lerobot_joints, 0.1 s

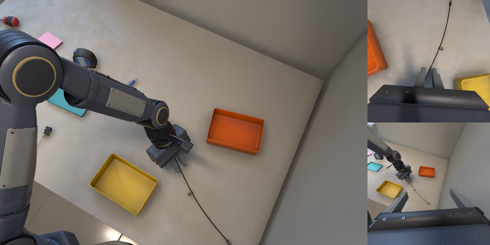R joints -32 18 -2 102 26 30 111, 467 73 351, 36 70 -62, 93 -32 17, 110. L joints 41 35 7 105 13 31 76, 440 350 28, 25 -38 -89, -83 -56 0, 16. Torso joints 496. Camera 379 118 852, 11 40 -91, 98 -21 3
{"right_j1.pos": -31.6, "right_j2.pos": 17.7, "right_j3.pos": -2.1, "right_j4.pos": 101.8, "right_j5.pos": 25.9, "right_j6.pos": 30.0, "right_j7.pos": 111.0, "right_grip.pos": 100, "left_j1.pos": 41.1, "left_j2.pos": 34.8, "left_j3.pos": 7.1, "left_j4.pos": 104.5, "left_j5.pos": 12.9, "left_j6.pos": 31.0, "left_j7.pos": 75.5, "left_grip.pos": 14, "t1.pos": 496.0}

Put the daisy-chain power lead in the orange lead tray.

{"right_j1.pos": -31.6, "right_j2.pos": 17.7, "right_j3.pos": -2.1, "right_j4.pos": 101.8, "right_j5.pos": 25.9, "right_j6.pos": 30.0, "right_j7.pos": 110.9, "right_grip.pos": 100, "left_j1.pos": 41.0, "left_j2.pos": 36.6, "left_j3.pos": 7.2, "left_j4.pos": 104.5, "left_j5.pos": 13.2, "left_j6.pos": 29.0, "left_j7.pos": 75.1, "left_grip.pos": 14, "t1.pos": 496.0}
